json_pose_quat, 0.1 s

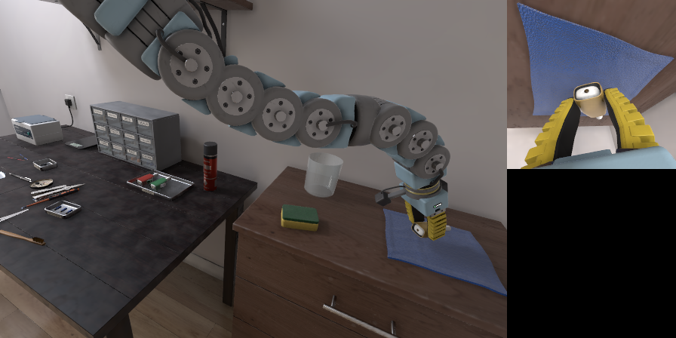R 862 61 167, 50 7 -87, -8 100 3, 37. Base. Camera 364 -373 514, 12 90 -42, 99 -10 8
{"arm": {"position": [0.862, 0.061, 0.167], "rotation": [0.258, -0.035, 0.965, 0.025], "gripper": 0.037}, "base": [0.000, 0.000, 0.000]}

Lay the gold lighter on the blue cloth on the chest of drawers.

{"arm": {"position": [0.862, 0.061, 0.154], "gripper": 0.030}}
